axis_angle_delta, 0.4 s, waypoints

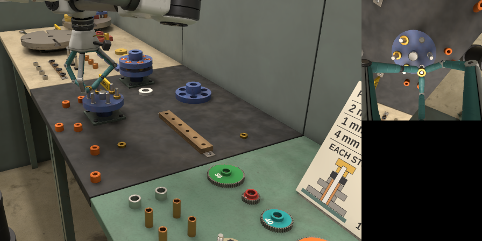R 390 52 62, 0 2 -100, -96 28 1, 18, tips 0 -16 166, 13 7 166, -14 8 166. Base. Camera -199 -910 524, 64 63 -44, 70 -71 1

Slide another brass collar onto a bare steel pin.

position: 0.0 0.0 -2.4; rotation: 0.23 -0.97 0.02 0.1; gripper: 0.3; thumb: 0.0 0.3 -0.2; index: -0.3 -0.2 -0.1; middle: 0.3 -0.2 -0.1
base: 0.0 0.0 0.0
